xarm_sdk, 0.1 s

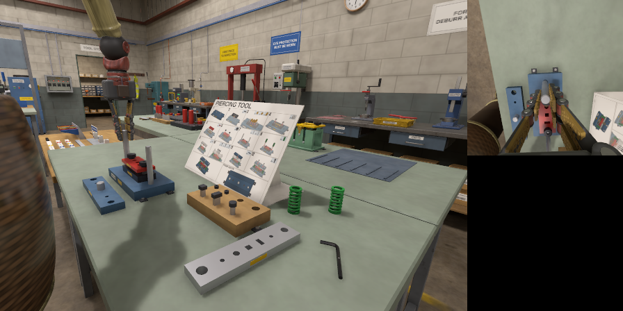R 521 235 1026, 1 0 -100, 96 -28 1, 17. Base. Camera 58 -518 1178, 81 53 -26, 55 -83 2
arm.set_servo_cartesian([521.0, 234.5, 1026.2, 179.4, 0.0, 73.9])
arm.set_gripper_position(112)
base.move(0.0, 0.0, 0.0)

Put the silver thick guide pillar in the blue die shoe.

arm.set_servo_cartesian([519.8, 233.7, 1025.4, 179.6, -0.2, 73.9])
arm.set_gripper_position(60)
